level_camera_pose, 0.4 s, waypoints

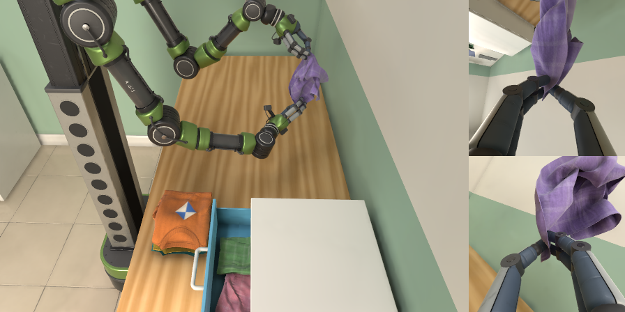R 237 754 1115, 75 -42 50, 26 -51 -82, 0, tips 0 -4 146, 12 4 148, -12 4 147. L 233 558 1119, 52 50 -70, 80 2 61, 0, tips 0 7 147, 12 -3 147, -12 -5 148. Base. Camera 1765, -1 67 74, 100 1 0
R559689529575458550526449418000t500500500i500500500m500500500 L558639530552550430580502561000t500500500i500500500m500500500 B500500500

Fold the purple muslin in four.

R559688527578458547522448417001t500525484i500478488m500481490 L558639531557546431574508566000t500473484i500519490m500523488
